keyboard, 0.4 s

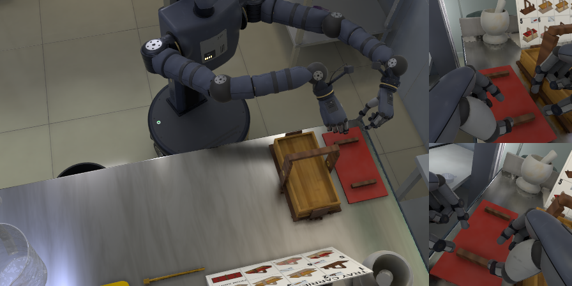R 462 1437 865, 38 93 -4, 23 -14 -96, 15, tips 15 26 125, 15 68 125, 7 44 74, -10 40 66, -22 39 60. L 535 1437 881, -59 77 -25, -23 14 96, 16, tips 15 -25 124, 15 -68 126, 7 -44 74, -10 -40 66, -22 -39 60. Base. Camera 2396, 1 87 49, 100 -1 0

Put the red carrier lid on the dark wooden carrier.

R> d2 f39 s7 x1 L> d1 f39 s7
